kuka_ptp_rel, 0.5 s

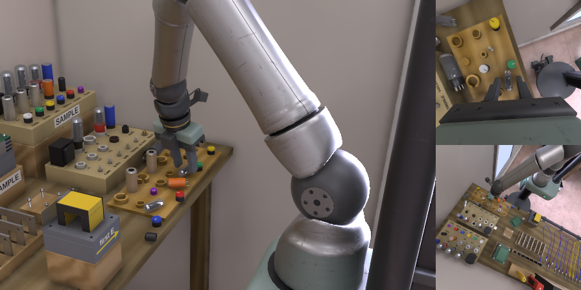R joints 9 37 -30 114 6 29 67, 416 -308 36, -7 -25 -97, -97 26 0, 35. Torso joints 484. Camera -54 745 660, 31 -84 -44, -93 -36 3

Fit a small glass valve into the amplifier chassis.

PTP_REL {A1 0.43, A2 1.11, A3 0.53, A4 -0.11, A5 0.44, A6 -0.91, A7 -0.07}
GRIP(0.0)
